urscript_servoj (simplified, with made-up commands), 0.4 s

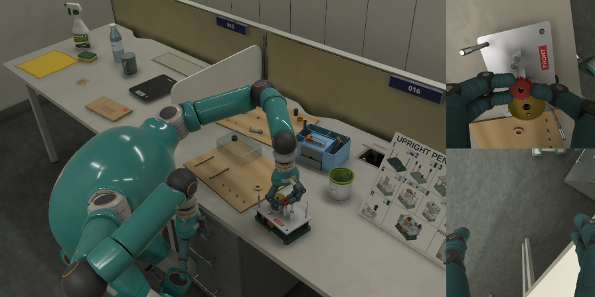R joints 134 100 -65 132 125 -103 -23, 343 -265 225, 0 0 -100, 0 100 0, 126, tips 0 -75 146, 12 74 147, -12 74 147. L joints 127 58 -79 101 -79 89 -71, 518 91 110, 2 -1 -100, -79 -61 -1, 17, tips 0 19 129, 12 -14 130, -12 -16 131. Torso joints 317. Base. Camera 731 -1062 1196, -27 76 -59, 96 28 -7
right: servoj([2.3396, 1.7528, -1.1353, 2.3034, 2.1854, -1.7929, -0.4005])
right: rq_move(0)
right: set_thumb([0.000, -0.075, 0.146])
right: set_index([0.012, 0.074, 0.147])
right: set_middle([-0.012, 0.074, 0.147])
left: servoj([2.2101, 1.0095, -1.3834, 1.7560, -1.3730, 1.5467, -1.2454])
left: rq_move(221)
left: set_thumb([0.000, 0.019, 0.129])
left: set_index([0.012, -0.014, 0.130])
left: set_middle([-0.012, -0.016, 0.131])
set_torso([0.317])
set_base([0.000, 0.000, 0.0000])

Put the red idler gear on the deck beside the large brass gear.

left: servoj([2.2043, 1.0098, -1.3858, 1.7618, -1.3784, 1.5410, -1.2417])
left: rq_move(250)
left: set_thumb([0.000, 0.017, 0.128])
left: set_index([0.012, -0.011, 0.129])
left: set_middle([-0.012, -0.012, 0.129])
set_base([0.000, 0.000, 0.0001])
